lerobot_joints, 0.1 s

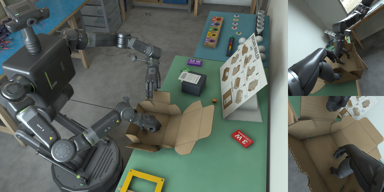R joints 60 20 -63 87 41 -66 27, 555 -6 817, 1 1 -100, 85 52 1, 38, tips 16 23 124, 23 75 125, 6 76 125, -10 40 66, -21 39 60. L joints 61 47 -53 92 109 -57 -48, 520 131 935, 11 -37 -92, -25 89 -38, 44, tips 14 -17 125, 24 -77 126, 6 -77 125, -10 -40 66, -22 -39 59. Torso joints 261. Base. Camera 873 -703 1825, -30 64 -70, 94 34 -9
{"right_j1.pos": 59.7, "right_j2.pos": 19.8, "right_j3.pos": -63.4, "right_j4.pos": 87.3, "right_j5.pos": 40.5, "right_j6.pos": -66.1, "right_j7.pos": 27.3, "right_grip.pos": 39, "right_thumb_x.pos": 15.6, "right_thumb_y.pos": 22.6, "right_thumb_z.pos": 123.6, "right_index_x.pos": 23.3, "right_index_y.pos": 74.6, "right_index_z.pos": 125.1, "right_middle_x.pos": 6.2, "right_middle_y.pos": 76.3, "right_middle_z.pos": 125.1, "right_ring_x.pos": -9.7, "right_ring_y.pos": 39.9, "right_ring_z.pos": 66.0, "right_little_x.pos": -21.1, "right_little_y.pos": 38.9, "right_little_z.pos": 59.6, "left_j1.pos": 61.1, "left_j2.pos": 47.2, "left_j3.pos": -52.7, "left_j4.pos": 91.6, "left_j5.pos": 108.9, "left_j6.pos": -56.9, "left_j7.pos": -48.1, "left_grip.pos": 46, "left_thumb_x.pos": 13.6, "left_thumb_y.pos": -17.3, "left_thumb_z.pos": 124.7, "left_index_x.pos": 23.9, "left_index_y.pos": -76.6, "left_index_z.pos": 125.6, "left_middle_x.pos": 6.3, "left_middle_y.pos": -76.6, "left_middle_z.pos": 125.1, "left_ring_x.pos": -9.8, "left_ring_y.pos": -39.9, "left_ring_z.pos": 66.2, "left_little_x.pos": -21.6, "left_little_y.pos": -39.4, "left_little_z.pos": 59.4, "t1.pos": 260.6, "forward.pos": 0.0, "left.pos": 0.0, "turn_left.pos": 0.0}

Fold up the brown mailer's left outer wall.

{"right_j1.pos": 58.7, "right_j2.pos": 20.2, "right_j3.pos": -64.0, "right_j4.pos": 87.0, "right_j5.pos": 40.0, "right_j6.pos": -65.4, "right_j7.pos": 27.2, "right_grip.pos": 63, "right_thumb_x.pos": 13.5, "right_thumb_y.pos": 2.5, "right_thumb_z.pos": 124.7, "right_index_x.pos": 23.4, "right_index_y.pos": 76.1, "right_index_z.pos": 125.2, "right_middle_x.pos": 7.1, "right_middle_y.pos": 80.3, "right_middle_z.pos": 126.1, "right_ring_x.pos": -9.7, "right_ring_y.pos": 39.9, "right_ring_z.pos": 66.2, "right_little_x.pos": -20.8, "right_little_y.pos": 38.9, "right_little_z.pos": 59.7, "left_j1.pos": 57.7, "left_j2.pos": 50.9, "left_j3.pos": -49.5, "left_j4.pos": 89.9, "left_j5.pos": 113.8, "left_j6.pos": -58.9, "left_j7.pos": -55.0, "left_grip.pos": 47, "left_thumb_x.pos": 12.4, "left_thumb_y.pos": -16.8, "left_thumb_z.pos": 123.7, "left_index_x.pos": 23.9, "left_index_y.pos": -76.6, "left_index_z.pos": 125.5, "left_middle_x.pos": 6.3, "left_middle_y.pos": -76.6, "left_middle_z.pos": 125.1, "left_ring_x.pos": -9.9, "left_ring_y.pos": -40.1, "left_ring_z.pos": 66.2, "left_little_x.pos": -21.3, "left_little_y.pos": -39.5, "left_little_z.pos": 60.0, "t1.pos": 260.1, "forward.pos": -0.1, "left.pos": 0.0, "turn_left.pos": 0.0}
